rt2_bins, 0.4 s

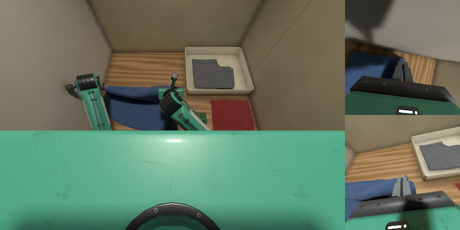R 524 9 190, 82 0 -57, 0 -100 0, 4. L 560 433 127, 47 34 -81, 87 1 50, 4. Base. Head 0 66. Camera 113 1 748, 41 0 -91, 0 -100 0

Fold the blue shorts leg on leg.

0 100 127 97 130 126 128 254 109 128 113 129 123 128 242 128 128 128 128 128
